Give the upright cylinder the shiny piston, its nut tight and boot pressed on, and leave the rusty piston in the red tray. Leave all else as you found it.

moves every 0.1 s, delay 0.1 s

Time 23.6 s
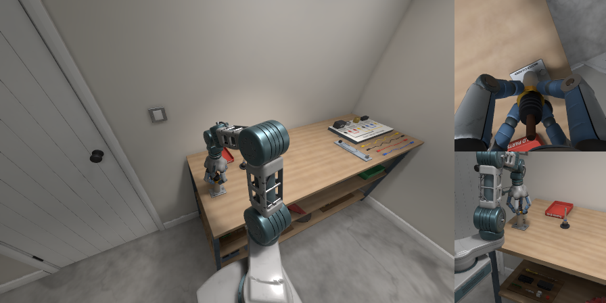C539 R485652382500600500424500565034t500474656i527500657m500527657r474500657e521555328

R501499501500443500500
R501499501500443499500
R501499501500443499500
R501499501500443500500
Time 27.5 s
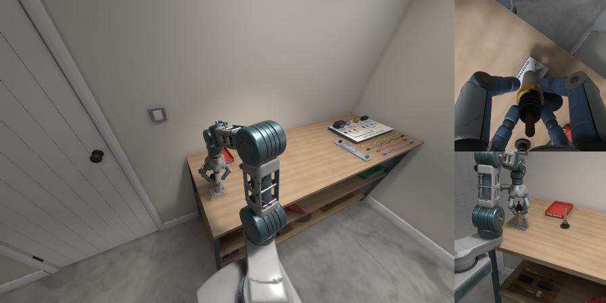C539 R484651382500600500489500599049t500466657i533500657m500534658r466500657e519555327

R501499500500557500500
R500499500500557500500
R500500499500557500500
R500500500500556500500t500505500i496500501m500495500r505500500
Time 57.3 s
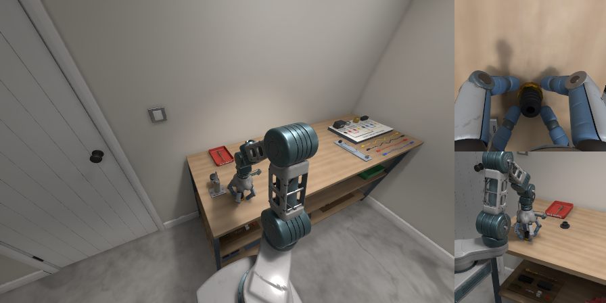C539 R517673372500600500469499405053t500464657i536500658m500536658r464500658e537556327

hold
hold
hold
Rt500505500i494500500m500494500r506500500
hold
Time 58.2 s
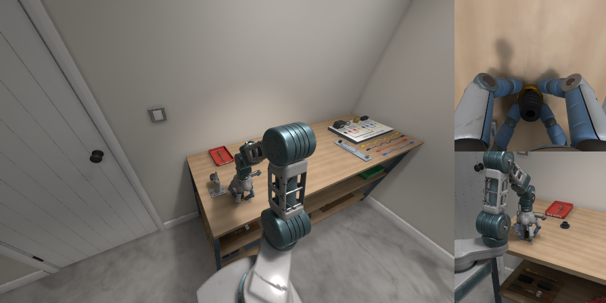C539 R517674372500600500469500405040t500471657i529500658m500529658r471500658e537556328

Rt500504498i491500496m500492497r508500497
Rt500515493i474500487m500475487r525500487
Rt500525486i460500475m500461475r539500475
Rt500528484i457500471m500458471r542500471
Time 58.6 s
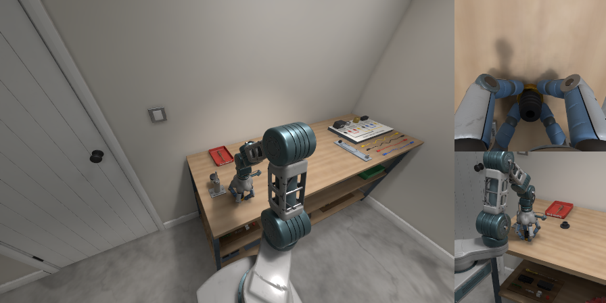C539 R517674372500600500469500405035t500473657i527500658m500527658r473500658e537556328

Rt500527485m500459472
hold
hold
Rt500526486
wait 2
R500493500500499500500
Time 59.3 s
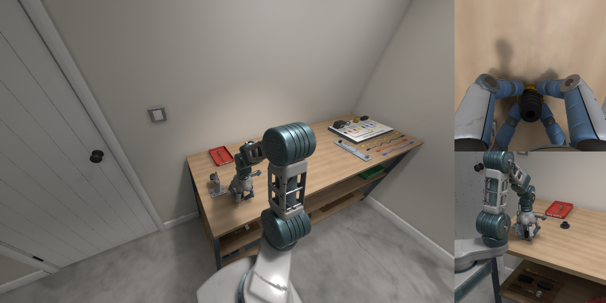C539 R517674372500600500469500405034t500474656i526500657m500527657r474500657e537556328

R500485500500497500500
R500471500500495500500
R500459500500494500500
R500450500500493500500
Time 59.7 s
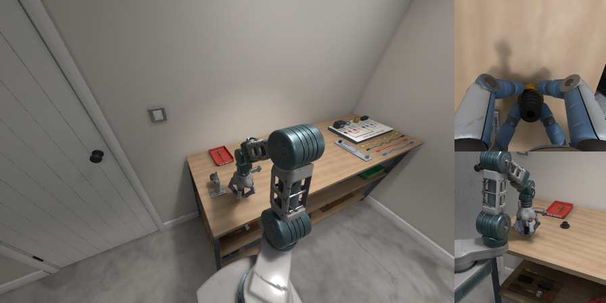C539 R517666372500600500474500403034t500474656i526500657m500527657r474500657e539555323

R500447500500492500500
R498446501499492499500
R495447502499492499500
R485451505499491500500
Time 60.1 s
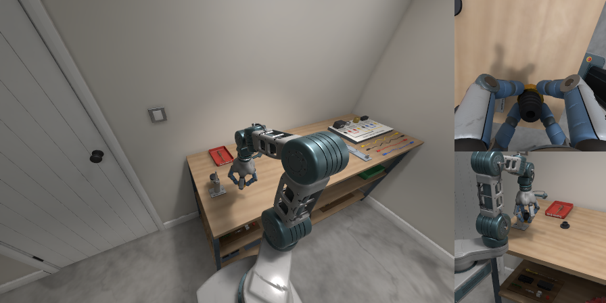C539 R516644372500600500485500401034t500474656i526500657m500527657r474500657e544553312

R475457508500489500500
R463469513500489500500
R454481516499490500500
R449490517499492500500
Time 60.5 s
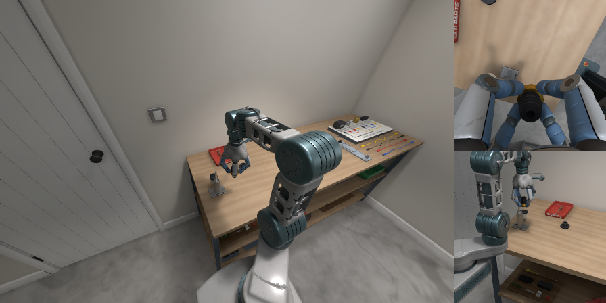C539 R504628376500600500500500400034t500474656i526500657m500527657r474500657e541553312

R450497517500492500500
R461509512501494500500
R475519508500496500500
R489520504
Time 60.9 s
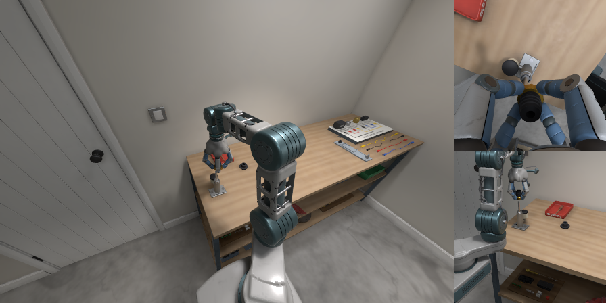C539 R486629382501600500510500400034t500474656i526500657m500527657r474500657e529554323

R497516502
R501509500
hold
hold
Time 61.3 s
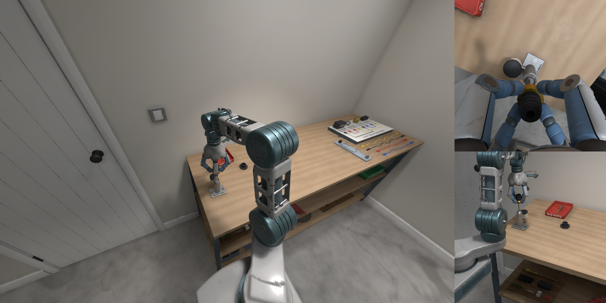C539 R485635383500600499511499401034t500474656i526500657m500527657r474500657e526555326

hold
hold
R499502500501499500500
R499504500501498500500
R499505499500497500500t500525486i458500472m500458471
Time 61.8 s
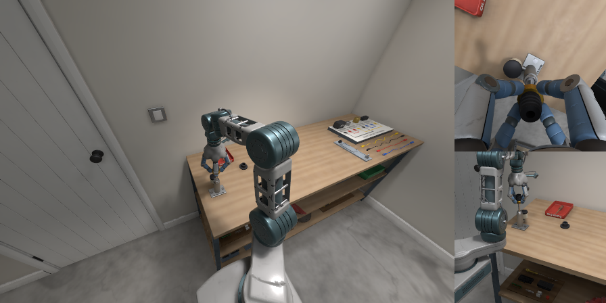C539 R484635383500600500512500401034t500474656i526500657m500527657r474500657e526555326

R500506500500497500500
R500506500500497500500
R500505500500497500500
R500505500500497500500
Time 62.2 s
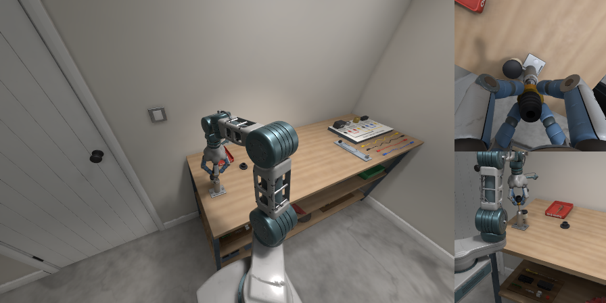C539 R484638382500600500516500401033t500474656i526500657m500527657r474500657e526555326

R500505500500497500500
R500505500500497500500
R500505499
R500506499500499500500
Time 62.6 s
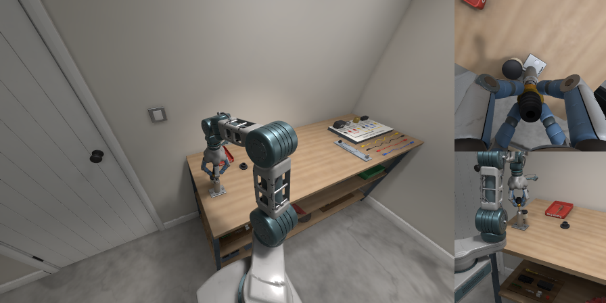C539 R484640382500600500520500402033t500474656i526500657m500527657r474500657e526555327

R500506500
R500505500
R500505500
R500505500
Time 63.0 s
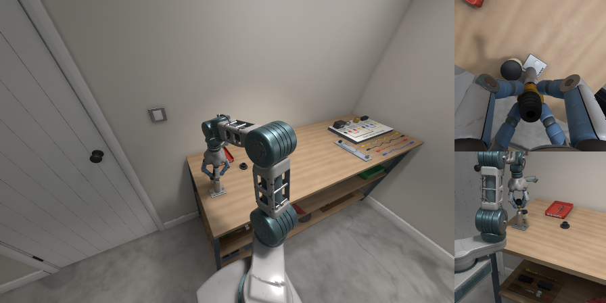C539 R484642382500600500521500402033t500474656i526500657m500527657r474500657e525556327

R500505500
R500505500
R500505500
R500503500
